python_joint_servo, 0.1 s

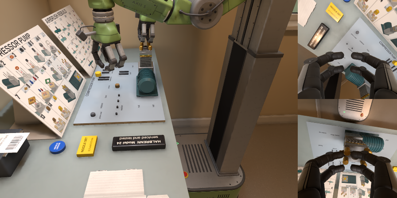R joints -29 -46 75 81 131 129 62, 364 -54 1002, 12 2 -99, -17 99 0, 14, tips 18 -15 131, 18 15 131, -18 14 131, -18 -15 130. L joints 6 -11 57 66 121 147 -114, 490 239 1007, 0 0 -100, 65 -76 0, 15, tips 19 15 131, 18 -16 131, -18 -15 130, -18 15 130. Torso joints 848. Base. Camera 390 846 1278, -4 -83 -55, -100 5 0
right.servo_j([-0.500, -0.811, 1.300, 1.416, 2.293, 2.249, 1.084])
right.gripper.move(0.014)
right.move_thumb(0.018, -0.015, 0.131)
right.move_index(0.018, 0.015, 0.131)
right.move_middle(-0.018, 0.014, 0.131)
right.move_ring(-0.018, -0.015, 0.130)
left.servo_j([0.099, -0.187, 0.988, 1.157, 2.110, 2.559, -1.996])
left.gripper.move(0.015)
left.move_thumb(0.019, 0.015, 0.131)
left.move_index(0.018, -0.016, 0.131)
left.move_middle(-0.018, -0.015, 0.130)
left.move_ring(-0.018, 0.015, 0.130)
torso.move(0.848)
base.move(0.000, 0.000, 0.000)

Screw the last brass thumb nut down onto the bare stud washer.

right.servo_j([-0.479, -0.848, 1.351, 1.382, 2.387, 2.201, 0.604])
right.gripper.move(0.013)
right.move_ring(-0.018, -0.014, 0.131)
